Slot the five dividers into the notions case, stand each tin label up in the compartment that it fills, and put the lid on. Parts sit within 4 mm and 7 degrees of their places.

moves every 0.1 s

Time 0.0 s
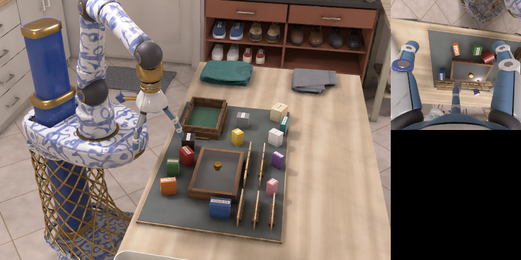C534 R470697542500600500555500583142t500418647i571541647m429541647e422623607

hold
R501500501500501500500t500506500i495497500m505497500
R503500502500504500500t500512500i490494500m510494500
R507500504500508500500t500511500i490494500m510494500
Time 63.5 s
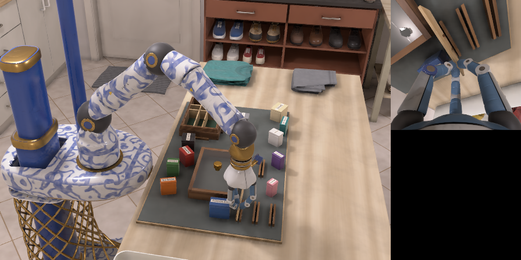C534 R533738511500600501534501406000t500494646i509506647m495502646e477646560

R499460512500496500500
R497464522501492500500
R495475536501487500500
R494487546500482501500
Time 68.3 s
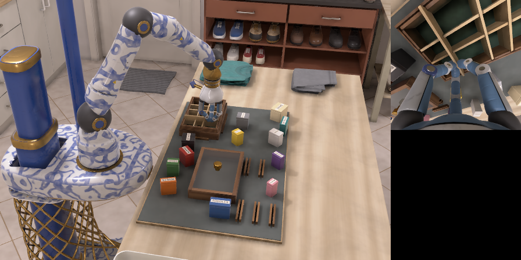C534 R516741632499600504593500536000t500494646i509506647m495502646e457633598

R500505500
R499505500
R500504500
hold
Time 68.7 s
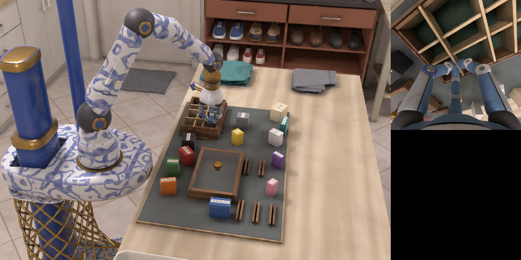C534 R516743632499600504593500536000t500494646i509506647m495502646e458634598

hold
hold
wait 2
Rt500511494i485491491m513493491
Rt500499500i499500500m501500500
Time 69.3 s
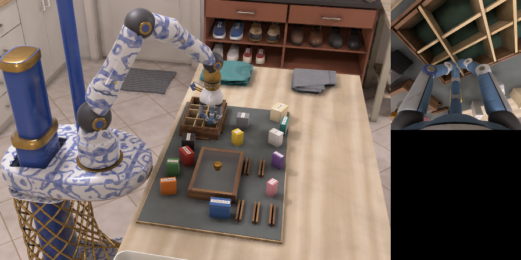C534 R516743632499600504593500536000t500493646i509506647m494503646e458634599

Ri501500500m499500500
Rt500499500i501500500m499501500
Rt500499499i501500499m499501499
Rt500498499i501501499m498501499
Rt500493500i504502499m494504500
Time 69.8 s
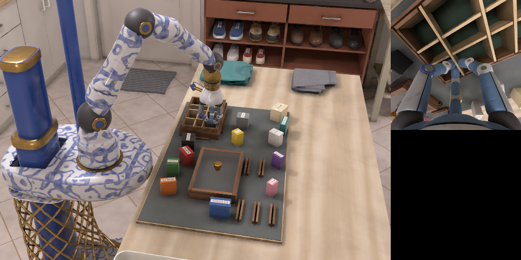C534 R516743632499600504593500536006t500490646i512507647m492504646e458634598

Rt500492500m493505500
Rt500495501i502501500m496504501
hold
Ri499499500
Rt500501500
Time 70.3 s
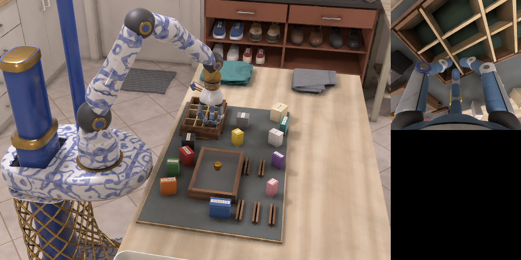C534 R516743632499600504593500536016t500484647i514508647m487508646e458634599

hold
hold
R500494500m499500501
R500486499
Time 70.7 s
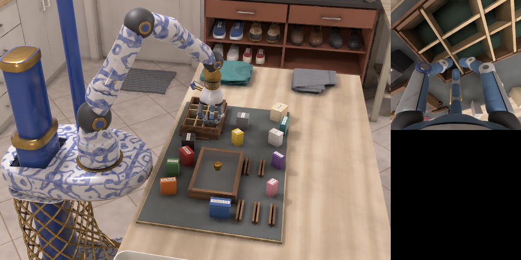C534 R516742632499600504593500536016t500484646i514508647m486508647e458634598

R501475496
R504467492500501500500t500497500i502501500m498501500
R509472482499504500500t500491500i507504500m493504499
R515481470499506501500t500489500i509505500m491505499
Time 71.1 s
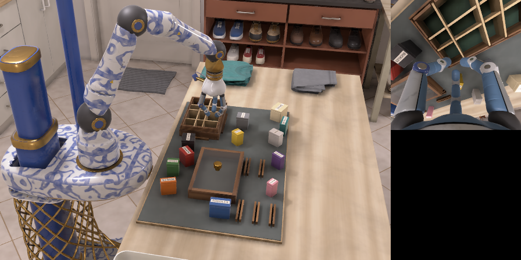C534 R518730627499600504595499533025t500479647i517510646m482510647e454631595

R522490458499508501500
R526496449499510500500
R528500444499511500500t500499500
R529501442499511500500
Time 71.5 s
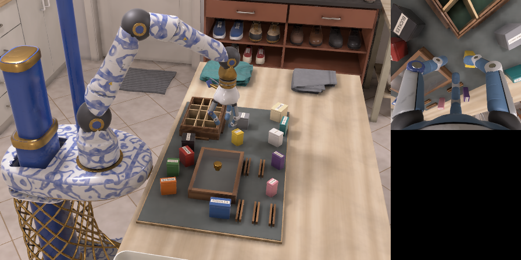C534 R530729606499600503598501519038t500473647i523513647m477513646e458631589

R530501441499511500500
R529500441499512500500
R529500442498512499500
R528500442498511499500
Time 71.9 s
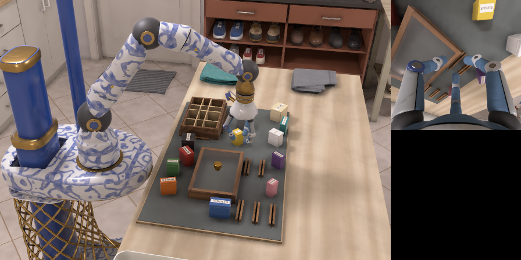C534 R541729584499600502600501504038t500473647i523513647m477513646e466636583

R529500442499511499500
R529500442499511500500
R529500443499511500500
R528501444498511499500
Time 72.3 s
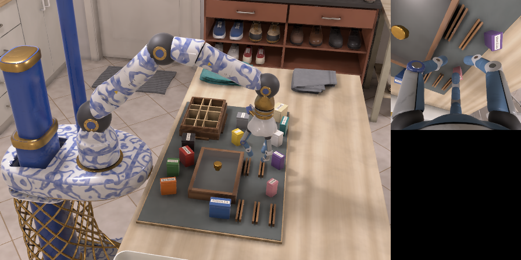C534 R555729557499600501599501485038t500473647i523513647m477513646e478645575

R523501451499509499500
R519503460499508499500
R514509473499505499500
R509514484499503499500
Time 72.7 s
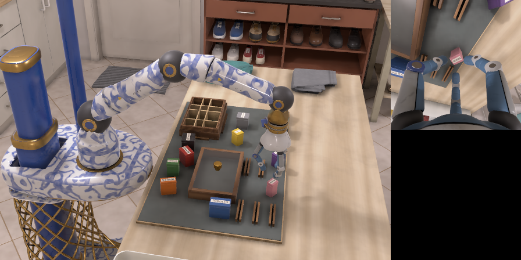C534 R562731542499600500597501476038t500473647i523513647m477513646e486655567

R504514493
R501512498
hold
hold
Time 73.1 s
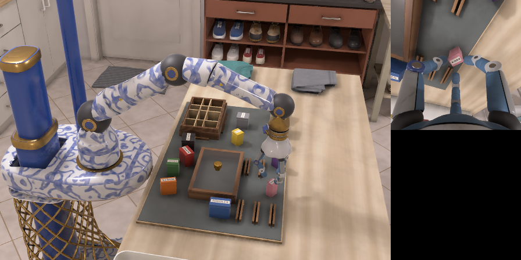C534 R563735541500600500597500475038t500473647i523513647m477513646e487657566

hold
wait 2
R500502500
R500505499
R500509499
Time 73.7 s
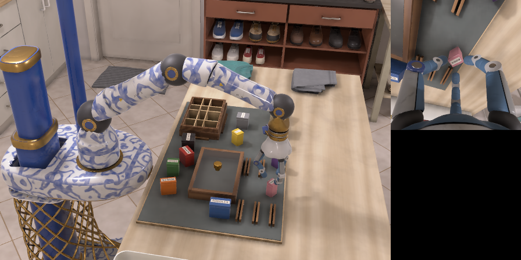C534 R563736541500600500597500475038t500473647i523513647m477513646e488657566

R500511500e504504504
R500510500
R500508501t500503500i497499500m502499500
R499505500t500505500i496498500m504498500
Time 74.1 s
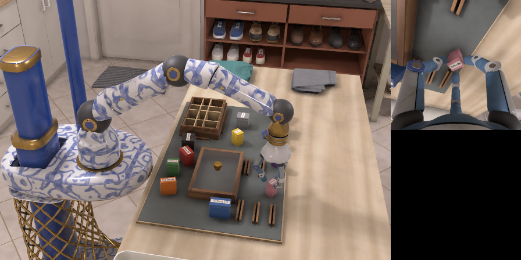C534 R563740541500600500597500475037t500474647i522513647m477513646e489659567

R500503500t500505500i496497500
R500501500t500505500i496497500m504498500
Rt500505500i496497500m504498500
R500500500t500501499i498499499m501499499
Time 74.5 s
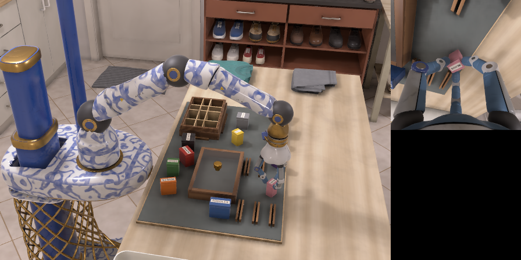C534 R563741541500600500597500475028t500479647i519511647m480512647e489659567

Rt500504498i494497497m505497498
Rt500507496i490495494m509494495
Rt500509496i489494495m511493495
Ri491495496
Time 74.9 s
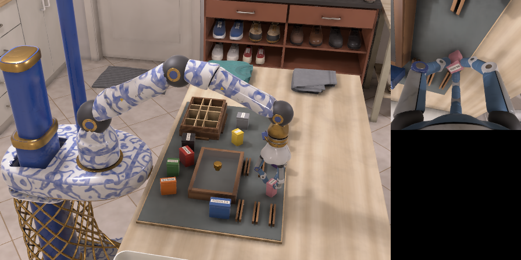C534 R563741541500600500597500475024t500480646i516509645m481511646e489659567

Ri493495497
hold
Rm509493495
R500498500
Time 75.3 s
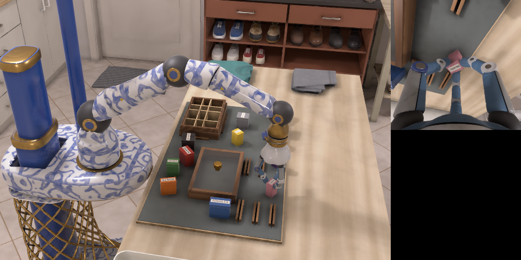C534 R563741541500600500597500475024t500480646i516509645m482511646e489659567

R500493500
R499485500
R498471504
R495460511500499501500i493496497m508492496
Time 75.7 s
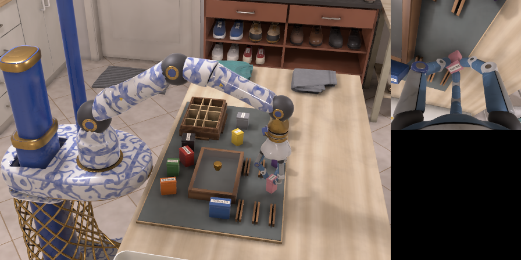C534 R563735541500600500597500475024t500480646i516509645m482511646e487657567

R490458523500497501500
R485465535499495500500i492496496m509491495
R479478548499493500500t500509496
R475490556499492501500
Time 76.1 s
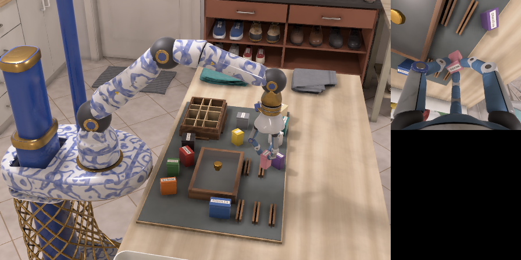C534 R557721555501600499598499482024t500480646i515509645m481510646e479646575

R473497561500491501500
R473499562500491501500
R473499562500491501500
R473500562499491501500
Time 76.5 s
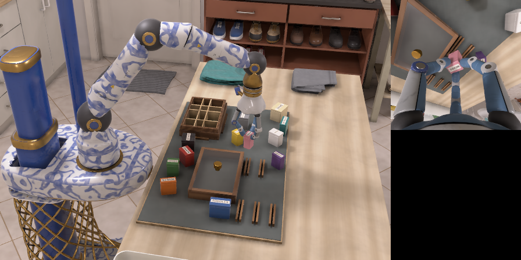C534 R545720581500600498600500495024t500480646i515509645m481510646e467636584

R473500561499492501500
R473499562500491501500t500508497i495497498m508492495
R473499561500491501500t500507497i497497499m507492496
R473500562500491500500t500508497i496496498m508492495
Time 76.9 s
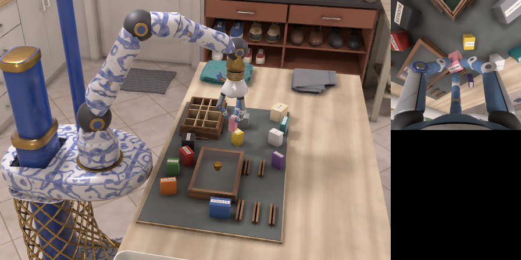C534 R533720607500600496600500508024t500479646i515509645m481510646e458632592

R473500562500492500500t500507497i497498499m507493496
R472499562500491501500i497498499
R473500562500491501500
R473500561500491501500
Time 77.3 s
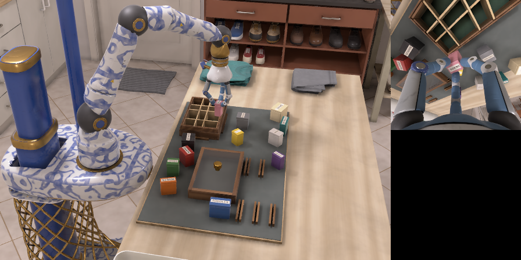C534 R521720632500600496598500520024t500479646i516509646m481510646e454632599

R474500558500492501500
R477500552500493501500
R482504541500494500500
R487508529500495500500
